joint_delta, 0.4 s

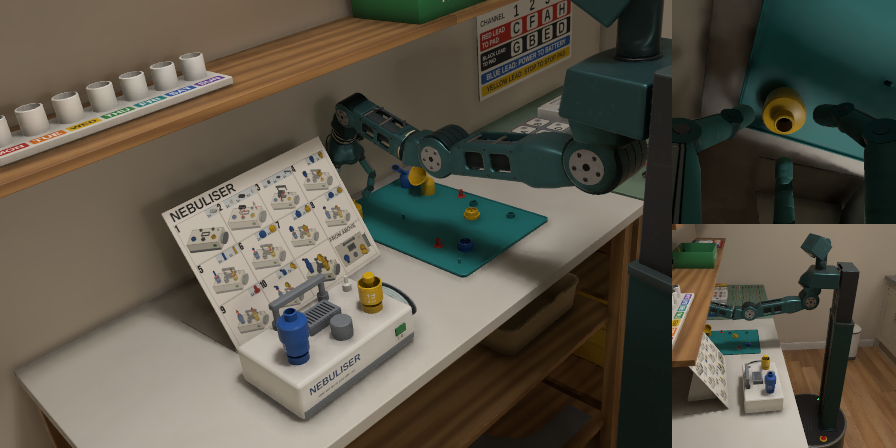R joints -11 73 34 -8 -67 -169, 737 114 73, 0 0 -100, -100 0 0, 62, tips 0 -39 153, 34 20 153, -34 20 153. Torso joints 513. Base. Camera -641 886 827, 78 -41 -47, -52 -84 -13

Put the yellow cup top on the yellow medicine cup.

R501483492503525497501t500500500i500500500m500500500 B500500500
